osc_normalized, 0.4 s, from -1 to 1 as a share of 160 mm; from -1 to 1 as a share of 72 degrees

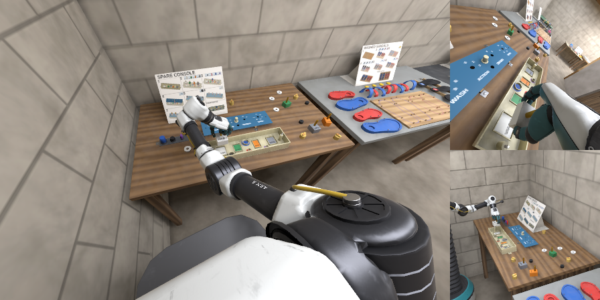R 562 -241 137, 0 0 -100, -18 -98 0, 51, tips 15 13 125, 24 79 125, 6 79 125, -10 43 56, -22 42 51. Base. Head -25 52. Camera 61 -29 704, 55 -26 -79, -42 -91 0

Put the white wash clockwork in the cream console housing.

[0.018, -0.023, -0.097, 0.002, 0.000, 0.000, 0.25, 0.000, 0.000, 0.000, 0.000, 0.000, 0.000, 0.000, 0.000, 0.000, 0.000, 0.000, 0.000, 0.000, 0.000, 0.000, 0.001, -0.005, 0.000, 0.000, 0.000]
